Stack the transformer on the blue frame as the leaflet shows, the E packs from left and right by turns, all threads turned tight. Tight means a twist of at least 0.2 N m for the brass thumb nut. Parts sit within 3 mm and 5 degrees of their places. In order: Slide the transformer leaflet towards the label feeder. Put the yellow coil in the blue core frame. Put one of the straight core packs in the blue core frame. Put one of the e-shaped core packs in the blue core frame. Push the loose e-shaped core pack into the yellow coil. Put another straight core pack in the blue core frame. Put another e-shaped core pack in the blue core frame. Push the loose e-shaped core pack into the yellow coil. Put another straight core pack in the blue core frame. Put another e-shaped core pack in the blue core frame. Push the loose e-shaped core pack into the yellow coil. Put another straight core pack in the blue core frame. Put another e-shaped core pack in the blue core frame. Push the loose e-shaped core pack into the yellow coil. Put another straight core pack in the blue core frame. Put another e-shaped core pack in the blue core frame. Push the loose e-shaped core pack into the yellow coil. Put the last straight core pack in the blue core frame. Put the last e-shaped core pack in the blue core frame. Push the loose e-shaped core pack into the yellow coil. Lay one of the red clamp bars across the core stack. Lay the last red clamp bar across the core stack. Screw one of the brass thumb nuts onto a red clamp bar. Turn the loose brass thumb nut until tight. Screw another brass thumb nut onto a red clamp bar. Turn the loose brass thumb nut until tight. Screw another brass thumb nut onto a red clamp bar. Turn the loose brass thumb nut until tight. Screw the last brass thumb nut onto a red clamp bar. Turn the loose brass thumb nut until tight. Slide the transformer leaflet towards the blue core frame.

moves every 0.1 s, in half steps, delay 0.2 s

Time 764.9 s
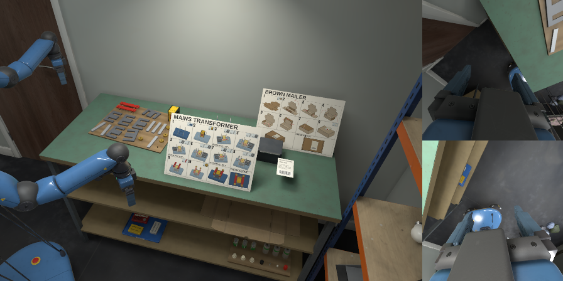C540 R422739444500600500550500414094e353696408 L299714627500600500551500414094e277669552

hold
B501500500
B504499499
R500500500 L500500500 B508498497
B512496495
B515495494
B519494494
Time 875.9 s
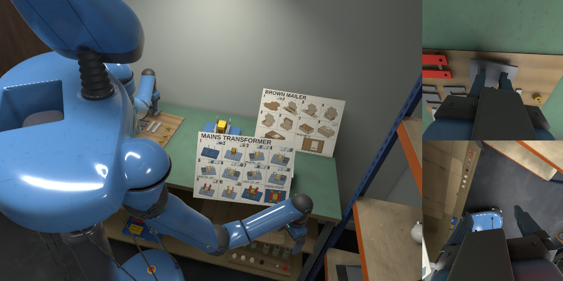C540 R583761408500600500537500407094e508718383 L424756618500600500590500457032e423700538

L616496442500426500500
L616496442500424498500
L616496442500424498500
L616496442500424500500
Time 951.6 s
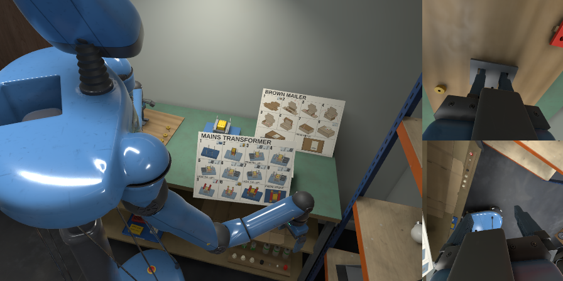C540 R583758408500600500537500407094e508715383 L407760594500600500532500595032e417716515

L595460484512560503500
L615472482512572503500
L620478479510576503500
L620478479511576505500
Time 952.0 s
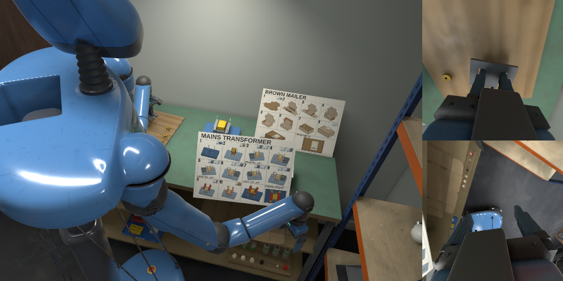C540 R583758408500600500537500407094e508715383 L424750592500600508564494577032e422718512

L618478479511576505500
L621478481510576503500
L620478479507576505500
L620476477505576505500
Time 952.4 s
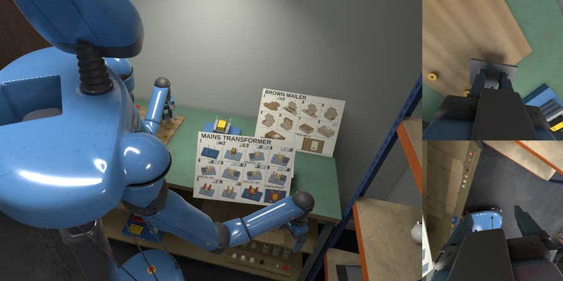C540 R583758408500600500537500407094e508715383 L447747588502599515594492534032e431720507

L620476477507574505500
L620478479509574505500
L620478477505576507500
L618476476499576510500
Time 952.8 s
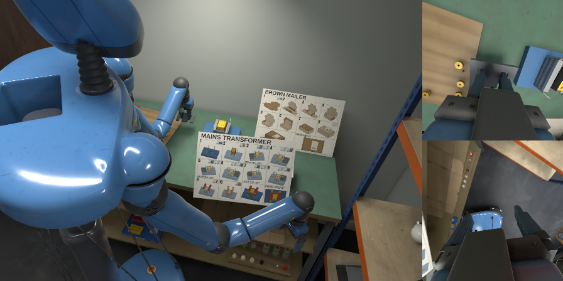C540 R583758408500600500537500407094e508715383 L478742582508598517595497470032e440719507

L618476476497576512500
L618476476497576510500
L618476476499574510500
L618476476499576510500
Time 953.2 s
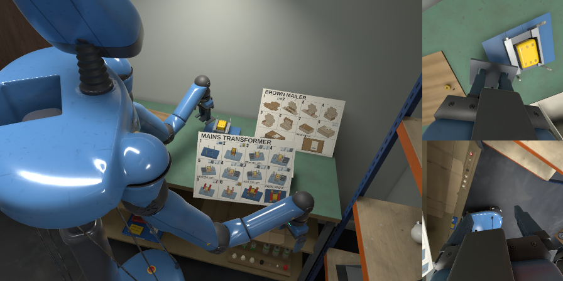C540 R583758408500600500537500407094e508715383 L504737577509599512562504422032e453712511

L618476474495576511500
L614480474493574511500
L598504478495566509500
L579530484495552507500
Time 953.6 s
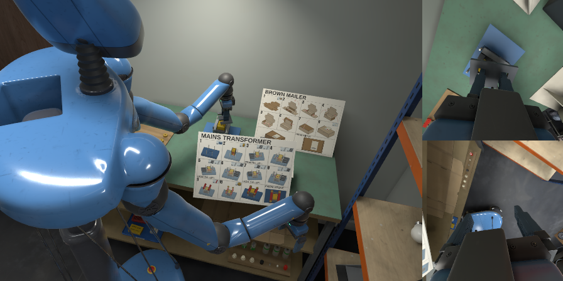C540 R583758408500600500537500407094e508715383 L527733572506600506516505401032e470700515

L545546490497530504500
L516546496498512502500
L500530500
hold
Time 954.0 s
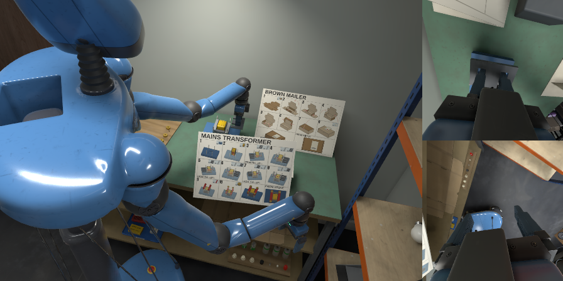C540 R583758408500600500537500407094e508715383 L545739568500600500477500403032e483685517

L496498502
L498498500
hold
R500506500e500508500 L500506500e500508500
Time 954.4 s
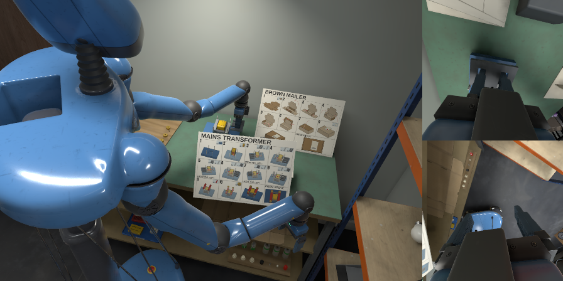C540 R583758408500600500537500407094e508715383 L545743568500600500476500403032e483685517

R500518500e500518500 L498516500e500520500
R498522498e500522500 L498518500e498524500
R498512498e500514500 L500510500e500514500
hold
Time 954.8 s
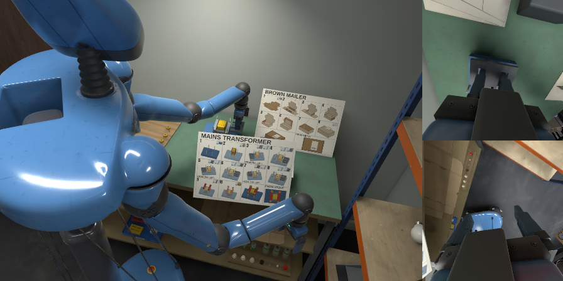C540 R583760408500600500537500407094e508717383 L545746568500600500476500403032e483687517

R500498500
L498496498
hold
hold
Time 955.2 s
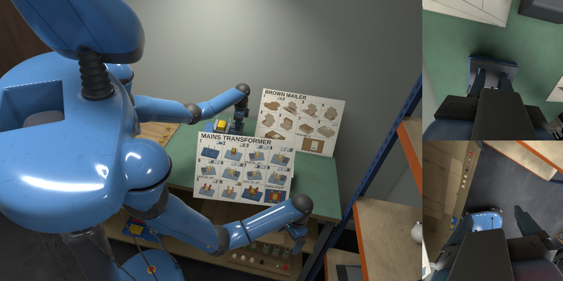C540 R583761408500600500537500407094e508719383 L545747568500600500476500403032e483688517

hold
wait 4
L494500499
L488504499
L482504502
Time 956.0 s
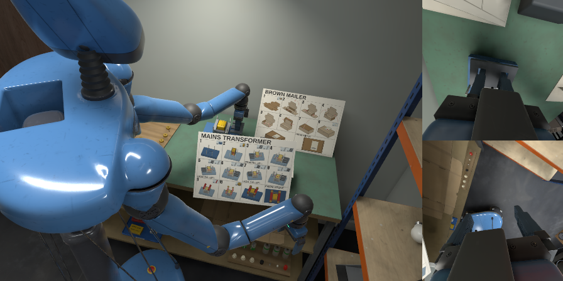C540 R583761408500600500537500407094e508718383 L545747568500600500476500403032e483688517

L480502504
L480500504
L482500504
L482500502
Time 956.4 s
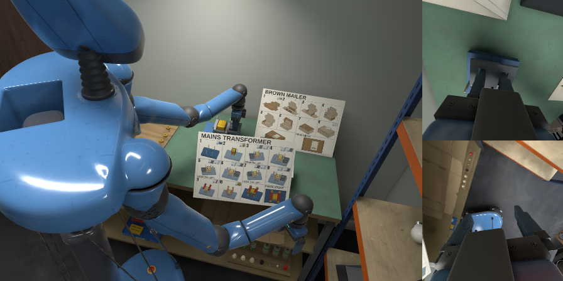C540 R583761408500600500537500407094e508718383 L541748569500600500476500403032e480692517

L484498502
L486498502
L486498504
L484496504
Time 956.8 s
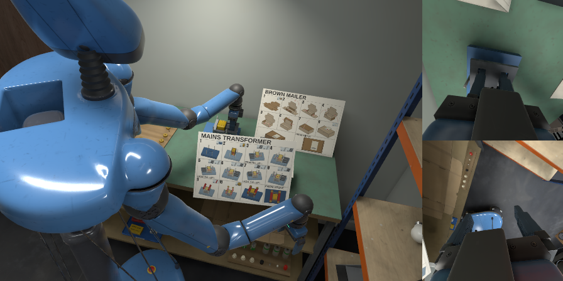C540 R583761408500600500537500407094e508718383 L538748570500600500476500403032e478695517

L482496504
L484498502
L488498501
L492498501
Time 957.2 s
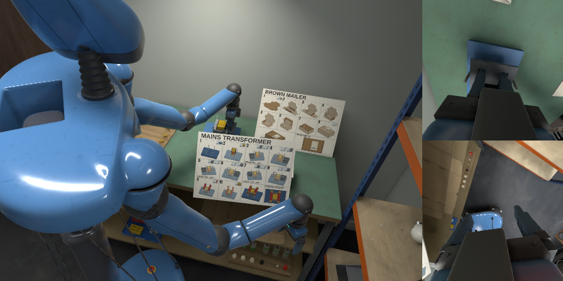C540 R583761408500600500537500407094e508718383 L534748571500600500476500403032e476697517

L494498501
hold
L498496500
hold
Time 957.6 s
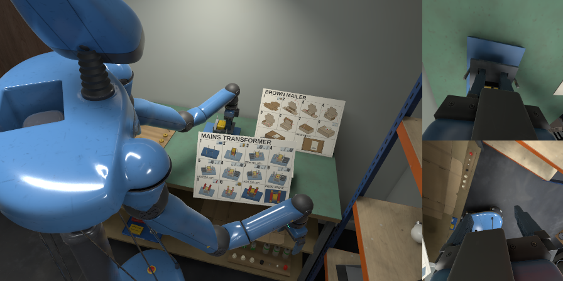C540 R583761408500600500537500407094e508718383 L533749571500600500476500403032e475698516

hold
L500500500500502500510
L500500500500502500506
hold
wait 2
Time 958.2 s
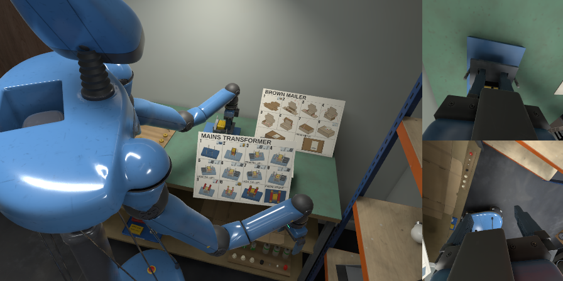C540 R583761408500600500537500407094e508718383 L533749571500600500475500403032e475698517

hold
L500498498
L500492498
L500488500
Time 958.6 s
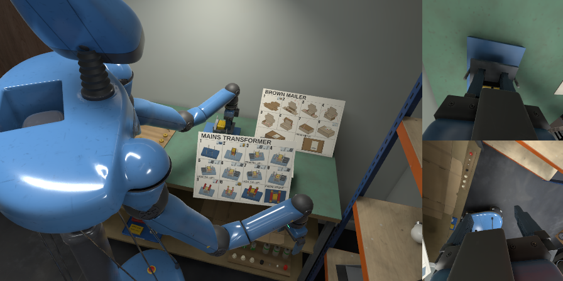C540 R583761408500600500537500407094e508718383 L533748571500600500475500403038e475698517

L502480500
L506476497
L521480493
L537488489
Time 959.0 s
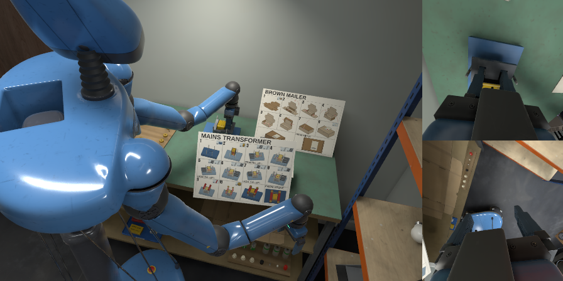C540 R583761408500600500537500407094e508718383 L533745571500600500475500403038e475698517

L545496488
L545502488
L533512492
L520522496
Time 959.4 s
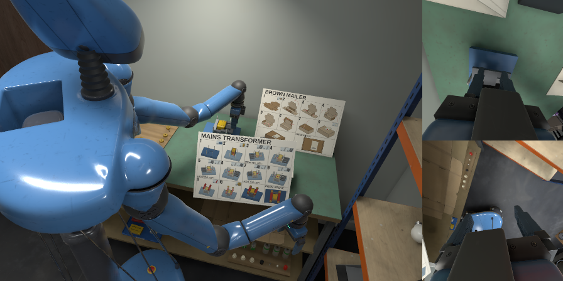C540 R583761408500600500537500407094e508718383 L541743569500600500475500403038e480692517

L506528497
L494526501
L480516504
L473504507
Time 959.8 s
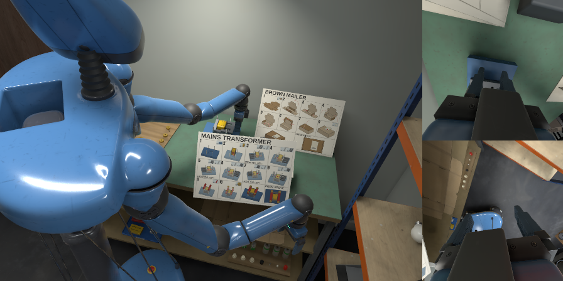C540 R583761408500600500537500407094e508718383 L545748568500600500475500403038e483688517

L473500507
L474500505
L480500504
L486498504
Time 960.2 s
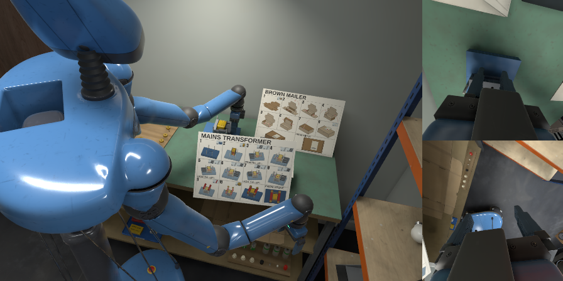C540 R583761408500600500537500407094e508718383 L540750569500600500475500403038e479693517

L490498503
L492500501
hold
hold
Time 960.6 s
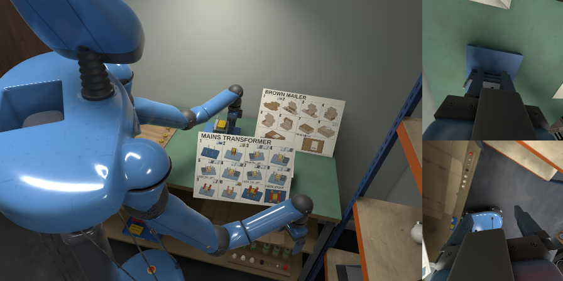C540 R583761408500600500537500407094e508718383 L537750570500600500475500403038e477695517

hold
L504496500
L508490499
L513466506503504496500
L516440514509510491540
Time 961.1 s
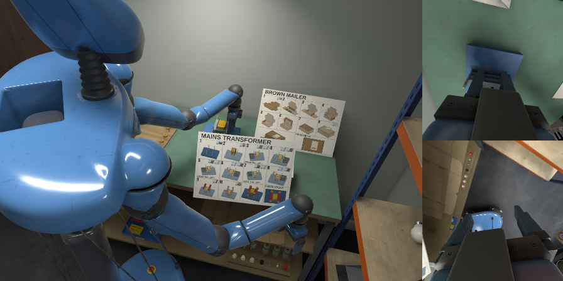C540 R583761408500600500537500407094e508718383 L537750570500600500475500403038e477696517

L522412528514518486540
L528396535518526484540
L529388539520532483540
L525388539523538487540
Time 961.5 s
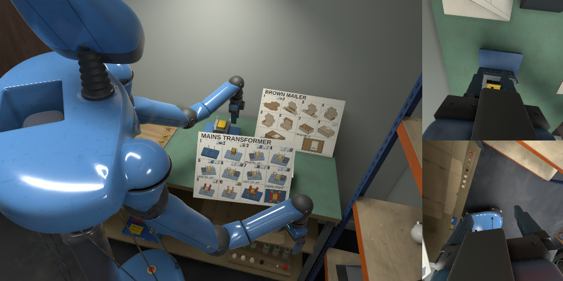C540 R583761408500600500537500407094e508718383 L541734574508599508465510407047e478694517

L516392534523546493500
L508398529524552497500
L497418525522556501500
L488444518519558508500
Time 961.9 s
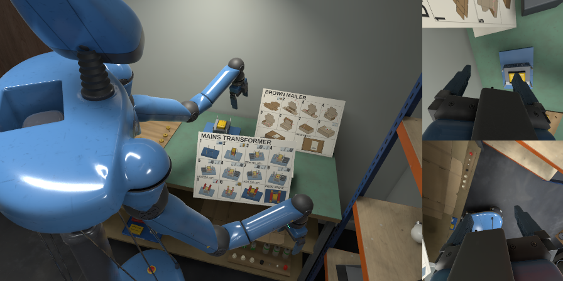C540 R583761408500600500537500407094e508718383 L546713581520596518443526422094e480688521

L481480506516558514500
L474510499512560519500
L465544490507560521500
L458570483501556524500
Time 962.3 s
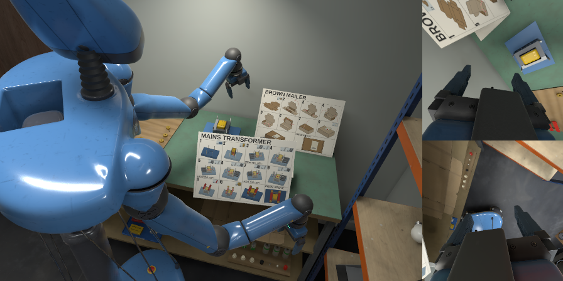C540 R583761408500600500537500407094e508718383 L543701585523595522412530463094e480685524

L453590476495550525500
L450598470492546521500
L451600466490538519500
L455596465488530518500
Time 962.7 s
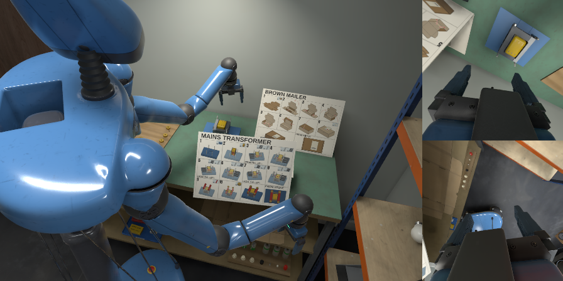C540 R583761408500600500537500407094e508718383 L534717581514598514401514503094e476692522

L464578470486522516500
L473558477486514516500
L484548488491506509500
L496548497
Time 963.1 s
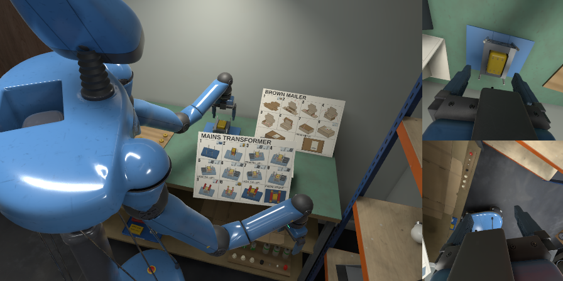C540 R583761408500600500537500407094e508718383 L525735575505600504402504522094e470701518

L498552500500500500500
L500552500
L500550500
L500546500
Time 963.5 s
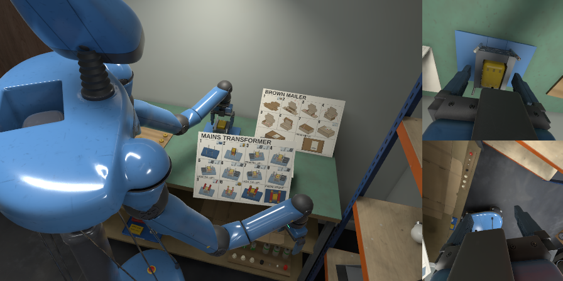C540 R583761408500600500537500407094e508718383 L523748573500600500403500525094e469703517

L500536500
L500524500500500500460
L500512500500500500460
L500502500500500500460
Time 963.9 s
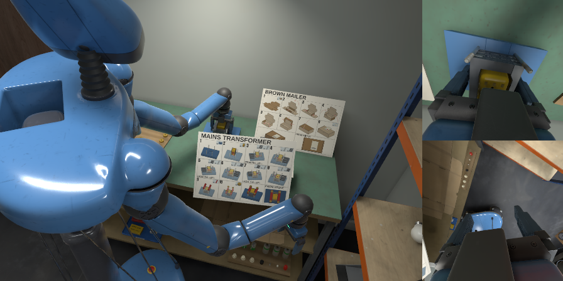C540 R583761408500600500537500407094e508718383 L524757573500600500403500525094e468704516

hold
hold
L500498500500500500460
L500498500500500500460
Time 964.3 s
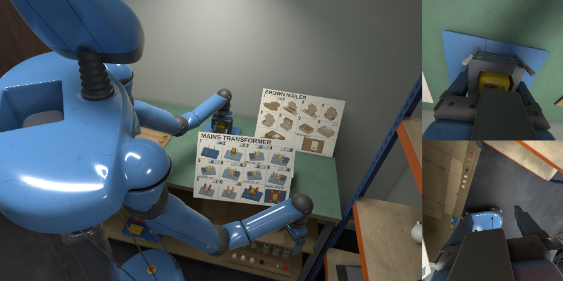C540 R583761408500600500537500407094e508718383 L524758573500600500403500525084e468704516

L500498500500500500460
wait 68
L500498500500500500510
L500498500500500500508
hold
hold
hold
L498500498
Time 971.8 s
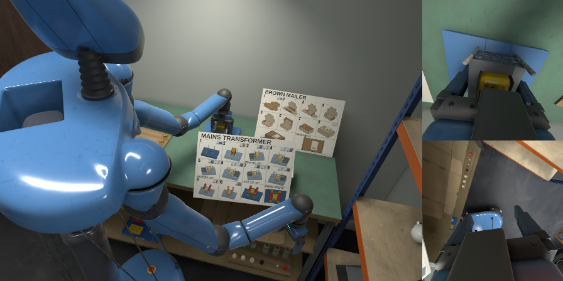C540 R583761408500600500537500407094e508718383 L524758573500600500403500525094e468704516

L498492498
L498468500
L500446500
L500432500
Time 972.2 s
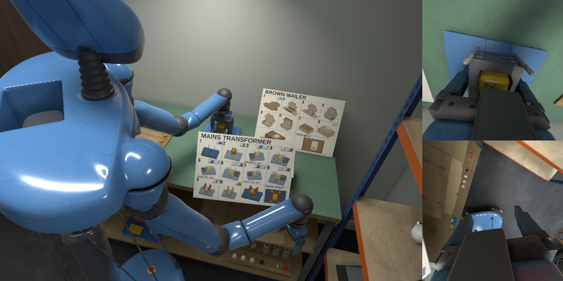C540 R583761408500600500537500407094e508718383 L523757573500600499403500525092e468704516

L498428500502500498500
L495428505507498493500
L481440512513492488460
L453468526513478488460
